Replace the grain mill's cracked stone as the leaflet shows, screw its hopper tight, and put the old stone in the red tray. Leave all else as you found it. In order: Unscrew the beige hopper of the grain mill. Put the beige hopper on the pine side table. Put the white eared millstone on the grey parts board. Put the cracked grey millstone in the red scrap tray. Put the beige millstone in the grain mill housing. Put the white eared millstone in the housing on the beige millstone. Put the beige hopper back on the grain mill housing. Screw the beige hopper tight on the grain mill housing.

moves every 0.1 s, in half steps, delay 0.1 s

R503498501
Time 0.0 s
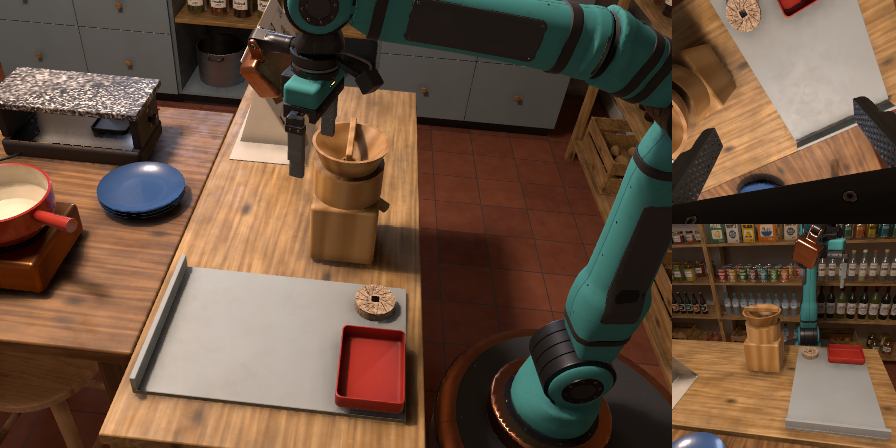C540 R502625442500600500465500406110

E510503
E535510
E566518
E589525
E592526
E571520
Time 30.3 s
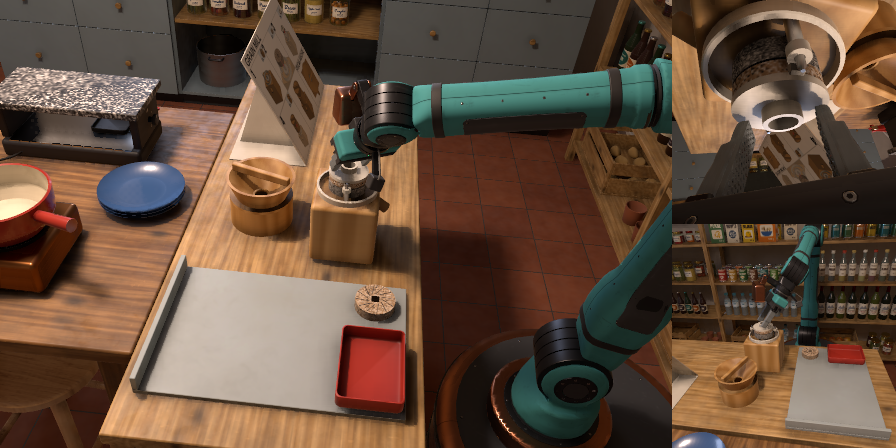C540 R519666497477579556407500463048

R502498501500500500469
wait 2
R503490499
R503472499
R499440493500498500500
R493402484500492500500
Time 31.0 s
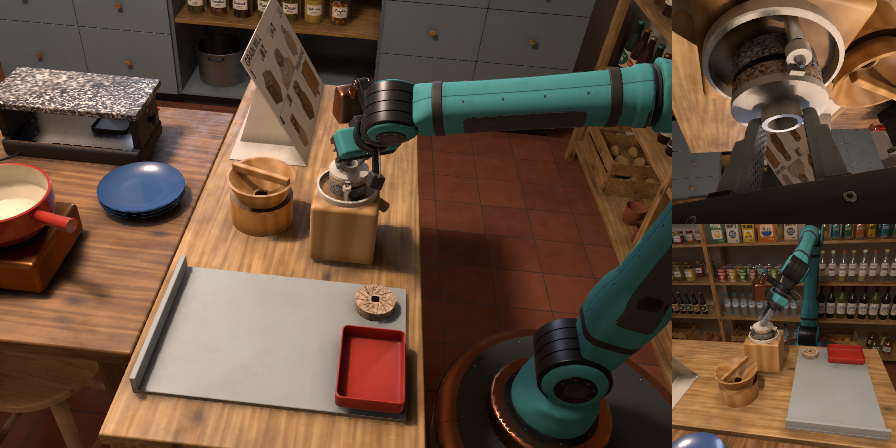C540 R519664497477579556407500462032

R481388458500480500500
R463400422500462500500
R448444390500446500500
R440500371500436500500
R438548367500434500500
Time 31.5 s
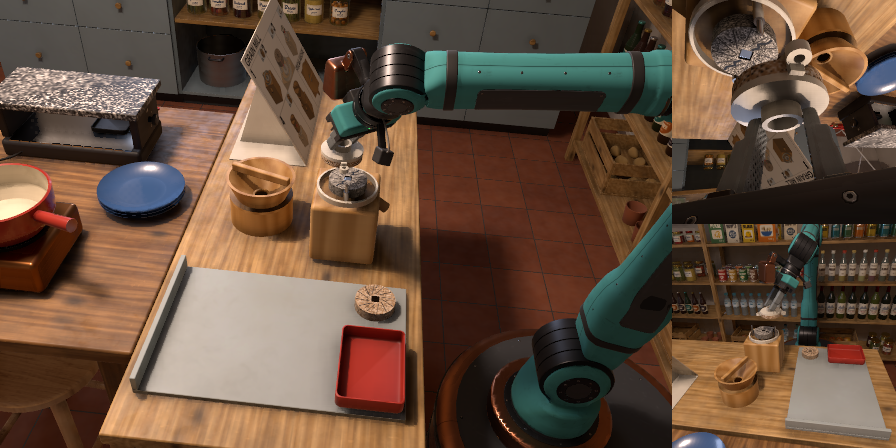C540 R513648485467580551417501445032

R438582371499436502500
R444600379499440502500
R451610391499446501500
R460614406498454501500
R469618421498462501500
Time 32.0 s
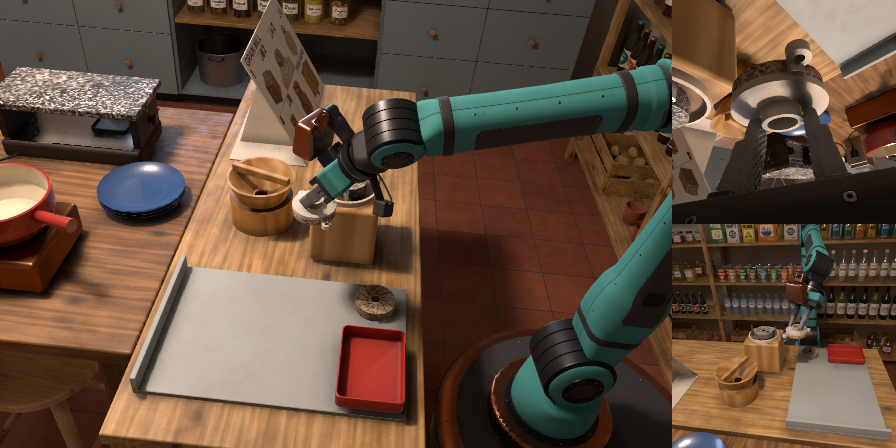C540 R501664461449579534445501416032

R476616437498470501500
R482614450498476501500
R488610466498484501500
R493606475498488501500
R497600484500492500500
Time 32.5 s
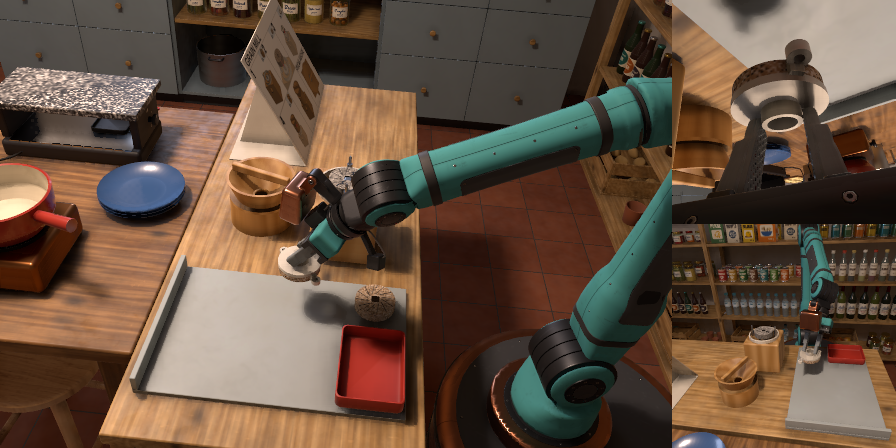C540 R496686450444579524462500408032

R501596491
R502582495
R504566499
R502546499
hold
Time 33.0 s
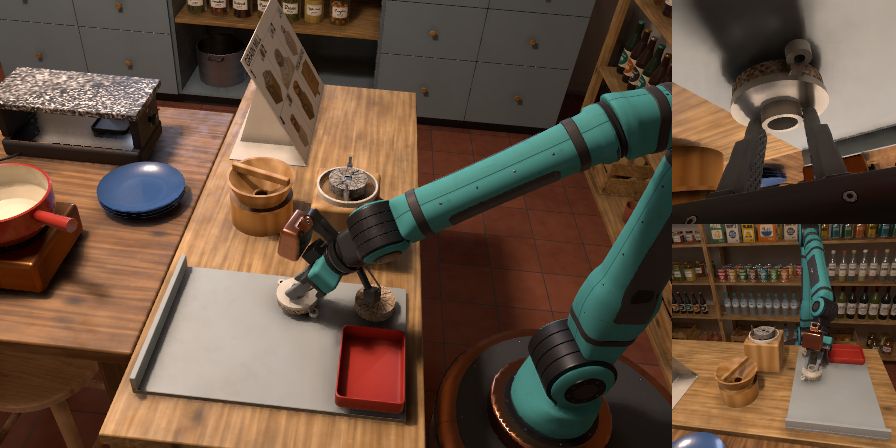C540 R496704449443579522464500407032

hold
hold
hold
R502496499
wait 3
R503498501500500500540
R503498501500500500540
R503498501500500500540
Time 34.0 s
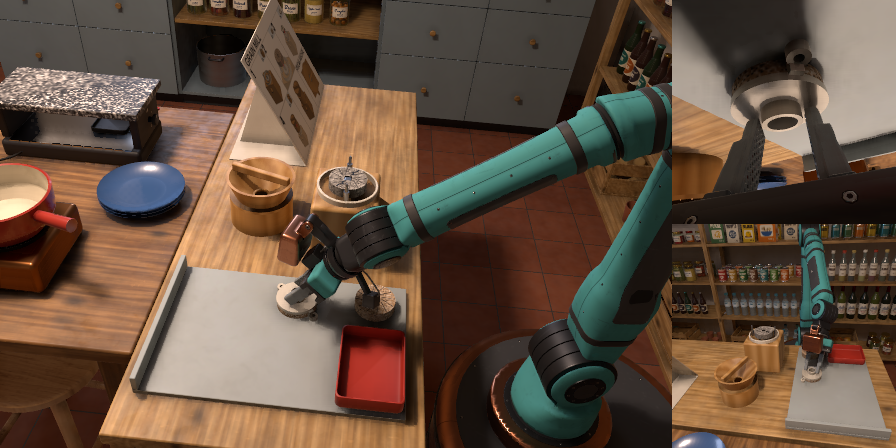C540 R496705448443579522464500407046

R500498500500500500521
hold
hold
R503492501
R504474500
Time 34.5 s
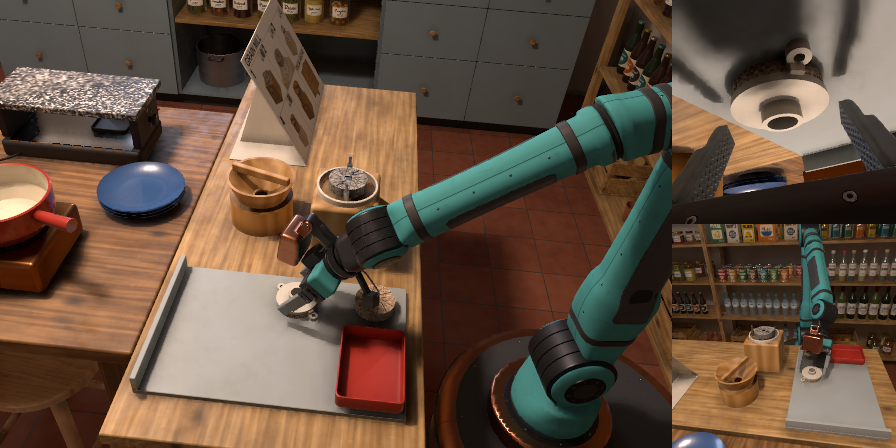C540 R495705449443579522464500407089

R505444502
R503400503
R505364507498504501500
R508338514498508501500
R514332529500514500500
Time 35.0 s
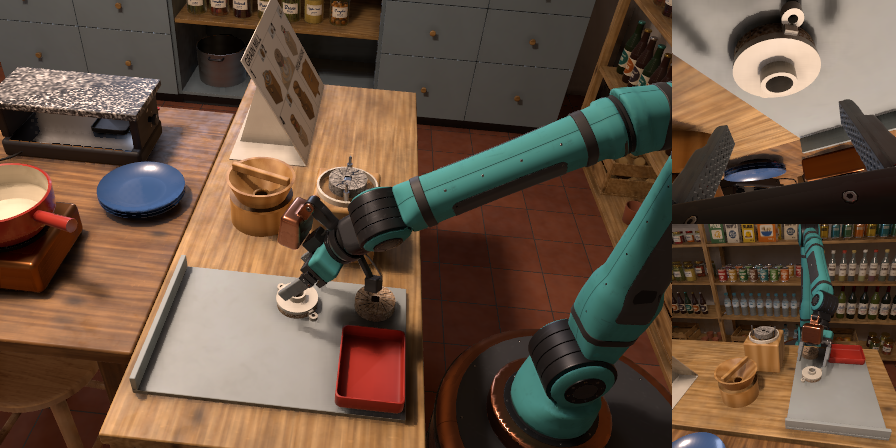C540 R496694449443579522464500407089

R524334549500524500500
R537352576500536500500
R553384610500552500500
R566420639499566498500
R575454658501576497500
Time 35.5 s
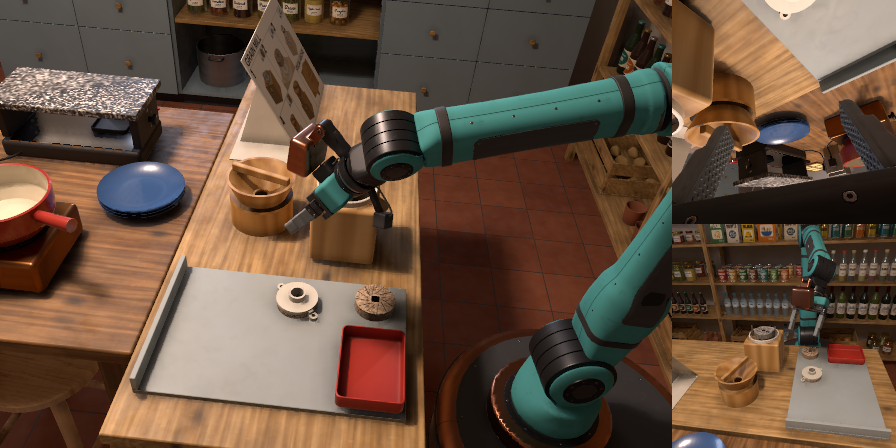C540 R500666457447580529451499413089

R579478661500580497500
R575498651501576499500
R564506629501566499500
R549510597503550500500
R534508564503532499500
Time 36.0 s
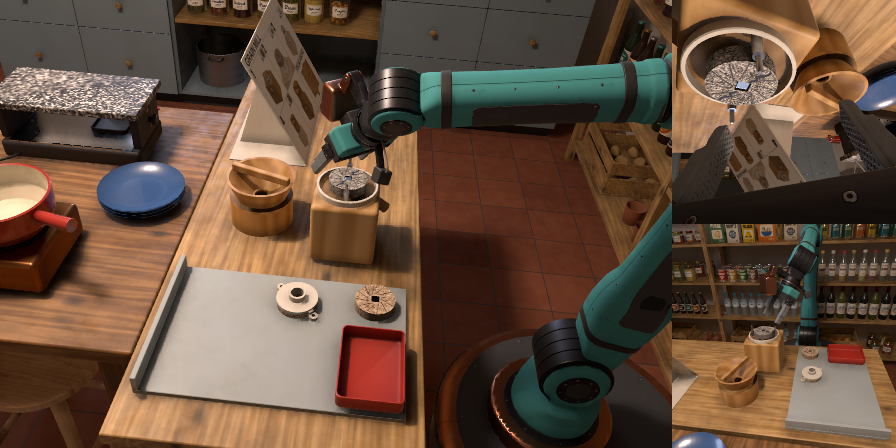C540 R515658489469581550414499449089

R521504535503518499500
hold
hold
hold
hold
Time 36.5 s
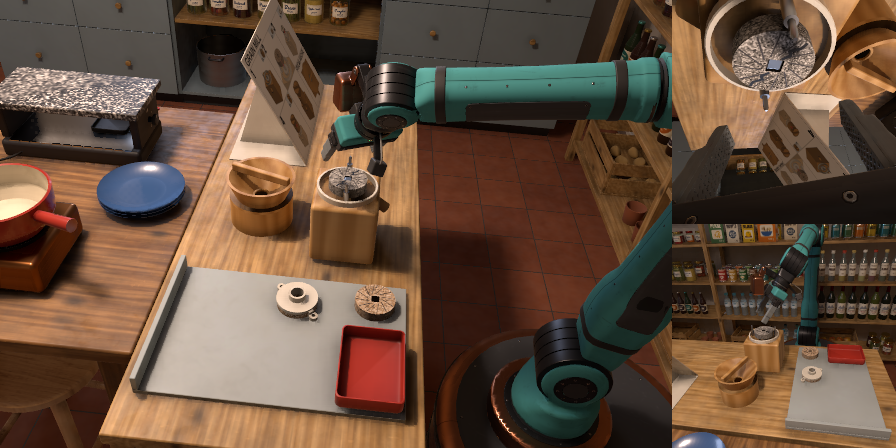C540 R519659497477580555407500462089

R502510501
R502524501
R502542501
R501554498
R501560498
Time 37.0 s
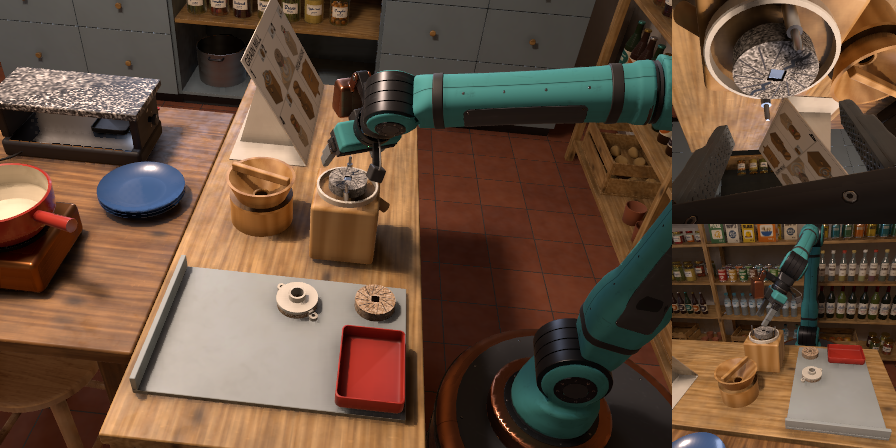C540 R519663497478580555407500462089

R501560498
R502552501
R502540501
R503524499
hold
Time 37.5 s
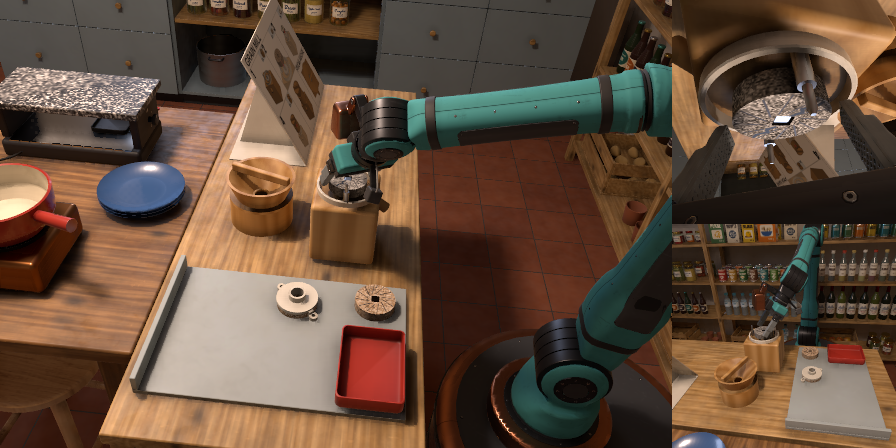C540 R519674497478580555407500462089

R503502499
hold
hold
R502498501500500500460
R502498501500500500460
R503498499500500500460
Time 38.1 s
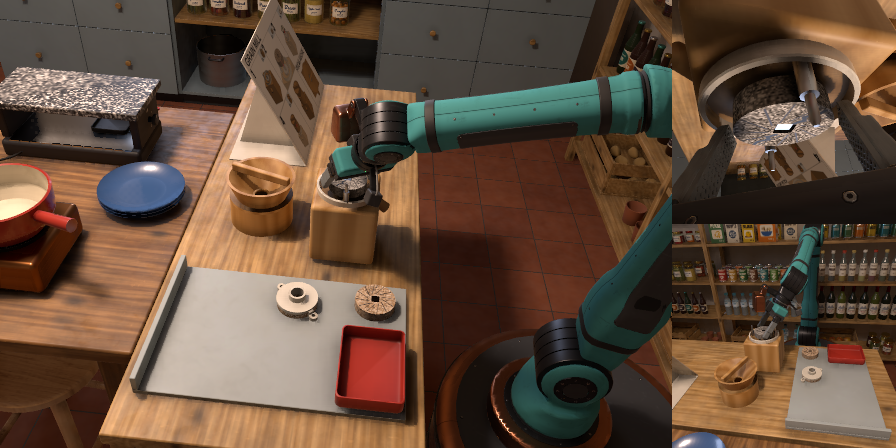C540 R519675497478580555407500462075

R503498499500500500490
R503488499500500500490
R503472499500500500490
R501438498
R502398496
R502366490500498500500
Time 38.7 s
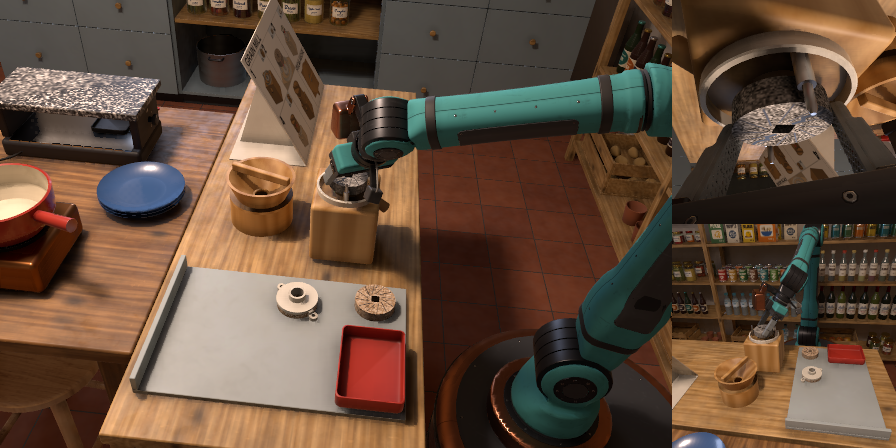C540 R519672497478580555407500462074

R504346480500494500500
R505362455500484500500
R510406420500470500500
R512468387502458501500
R515526369499452502500
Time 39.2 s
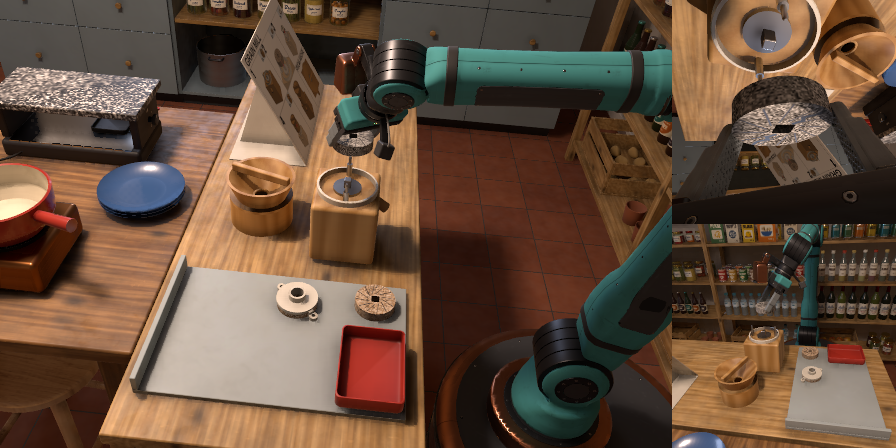C540 R519647491474581553410501456074

R516566362499448502500
R517588361497448501500
R518596360498448499500
R519598360497448500500
R517600359497448500500
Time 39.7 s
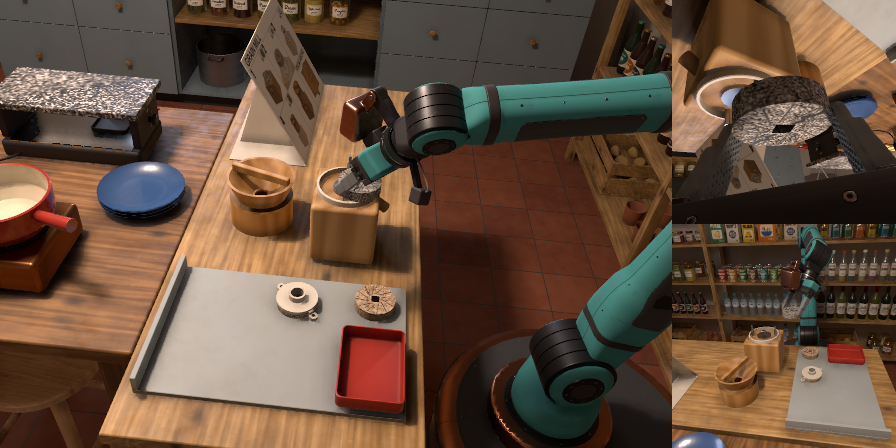C540 R522657466458580543429501429074

R520598358498448501500
R518598358498450501500
R521596360498450501500
R520594363497450499500
R519590369497452499500
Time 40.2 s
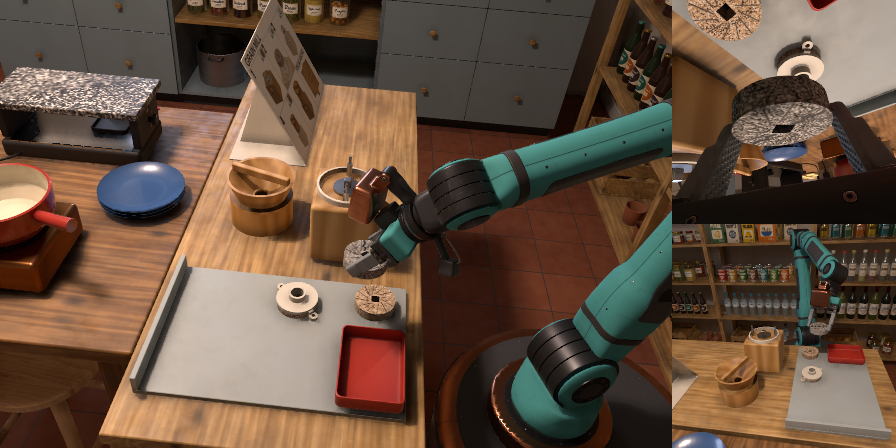C540 R525676438446580526457501410074

R518586379497456499500
R519580389497460499500
R516570409498466501500
R513554436498476500500
R508538462498486500500
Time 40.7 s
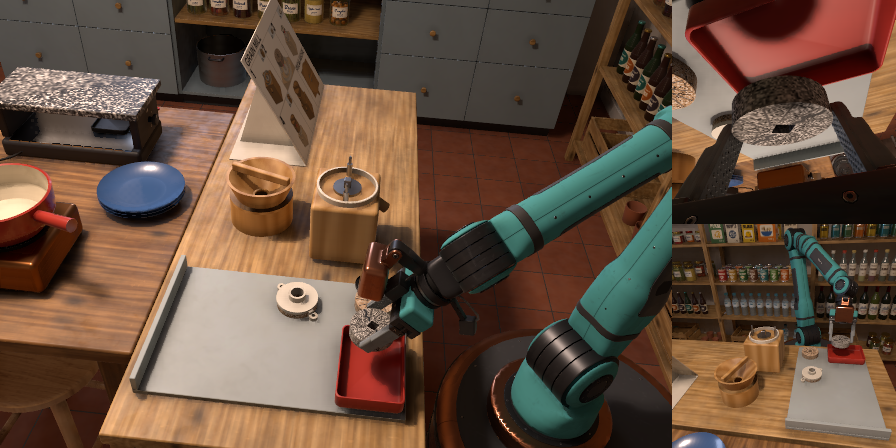C540 R528693415441580509485500401074

hold
hold
hold
hold
hold
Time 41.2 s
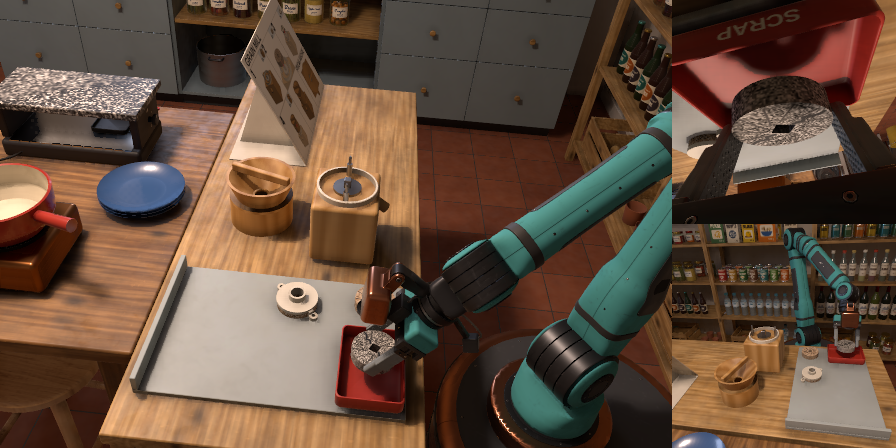C540 R528698410441580505491500400074

R502510500
R502524500
R502540500
R502548498
R502546498
R502538498
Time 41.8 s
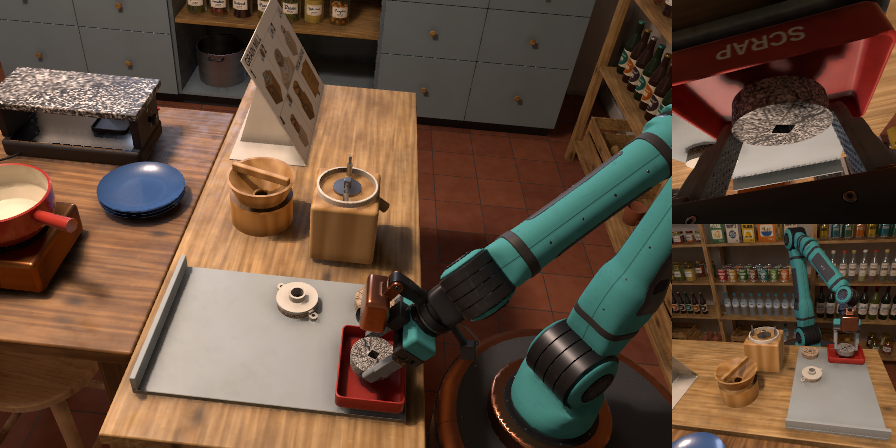C540 R528703410441580505491500400074

R502522500
hold
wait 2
R502496500500500500500
hold
hold
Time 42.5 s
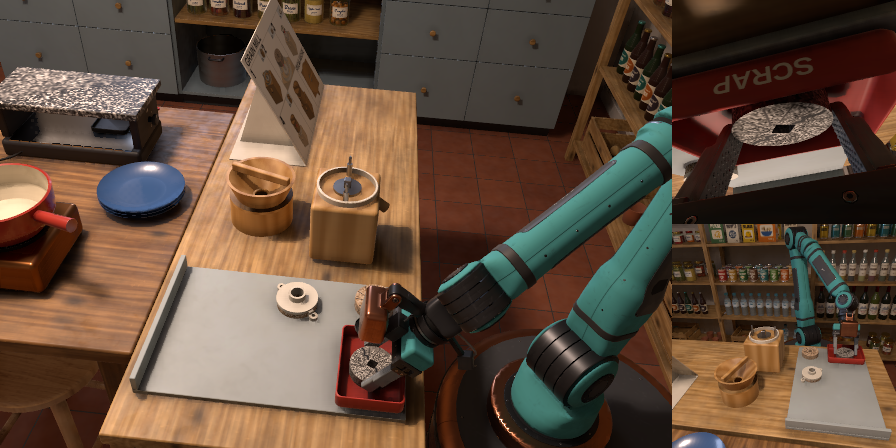C540 R528708410441580505491500400074

hold
R502498500500500500514
hold
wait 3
R502484500
R502466500
